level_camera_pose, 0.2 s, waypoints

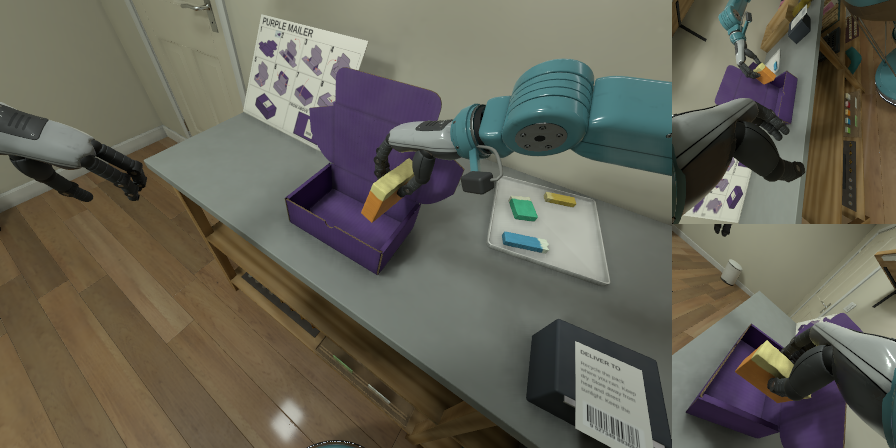R 96 297 354, -15 98 15, -69 -21 70, 23, tips 15 27 124, 21 65 125, 4 66 125. L -329 265 294, -3 97 23, -99 0 -14, 50, tips 15 -15 124, 21 -79 126, 4 -80 125. Base. Head 0 49. Camera 1274, 0 75 66, 100 0 0
R524574339485598515431479570023t500500500i500500500m500500500 L418566323497597523401500486050t500500500i500500500m500500500 B500500500 E500500

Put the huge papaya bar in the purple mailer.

R504576353471592527432461562010t501514496i499490497m500495498 Li500501500
